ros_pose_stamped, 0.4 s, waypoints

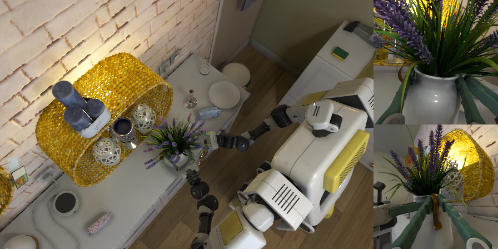R 533 241 954, 54 72 44, 79 -61 2, 12. L 557 327 952, 96 -26 8, -26 -97 -1, 110. Camera 253 629 2285, 25 -30 -92, -71 -70 4
right_pose: {position: {x: 0.5335, y: 0.2407, z: 0.9536}, orientation: {x: -0.472, y: -0.242, z: -0.763, w: 0.369}}
right_gripper: {position: 0.0124}
left_pose: {position: {x: 0.5565, y: 0.3269, z: 0.9519}, orientation: {x: 0.672, y: -0.094, z: 0.729, w: 0.092}}
left_gripper: {position: 0.1105}

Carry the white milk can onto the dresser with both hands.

right_pose: {position: {x: 0.5350, y: 0.2399, z: 0.9425}, orientation: {x: -0.468, y: -0.241, z: -0.767, w: 0.367}}
right_gripper: {position: 0.0003}
left_pose: {position: {x: 0.5545, y: 0.3268, z: 0.9424}, orientation: {x: 0.664, y: -0.096, z: 0.735, w: 0.098}}
left_gripper: {position: 0.0917}
